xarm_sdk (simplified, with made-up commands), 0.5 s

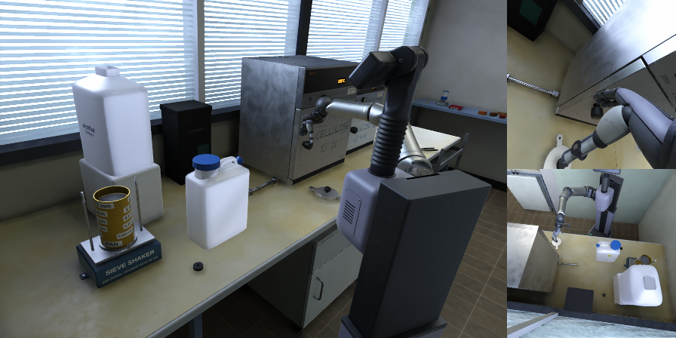R 673 -144 305, 2 0 -100, 100 -8 2, 81, tips 13 -18 100, 18 95 102, 3 94 103, -10 95 100. Base. Camera -534 596 769, 84 -34 -41, -35 -93 5
arm.set_servo_cartesian([673.0, -144.4, 304.6, 179.0, -0.1, 85.7])
arm.set_gripper_position(850)
arm.move_thumb(12.6, -17.5, 99.6)
arm.move_index(17.8, 95.0, 101.5)
arm.move_middle(3.3, 94.2, 103.0)
arm.move_ring(-10.1, 94.8, 99.5)
base.move(0.0, 0.0, 0.0)

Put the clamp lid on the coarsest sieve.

arm.set_servo_cartesian([660.5, -214.5, 197.6, 179.6, -0.1, 71.9])
arm.set_gripper_position(659)
arm.move_thumb(12.6, -2.5, 104.4)
arm.move_index(17.7, 72.6, 105.3)
arm.move_middle(3.4, 71.4, 105.3)
arm.move_ring(-10.1, 71.3, 102.1)
base.move(-0.1, -0.1, 0.0)
